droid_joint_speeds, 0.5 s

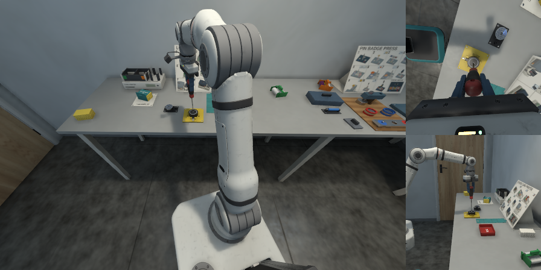R joints 0 22 80 0 77 80, 619 1 202, 2 0 -100, 99 17 2, 31. Torso joints 339. Base. Camera -3 127 567, 62 -19 -76, -30 -95 0

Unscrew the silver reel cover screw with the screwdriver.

[0.02, -0.04, 0.07, -0.01, -0.04, -2.19, 1.00, 0.000, 0.000, 0.000, 0.000]
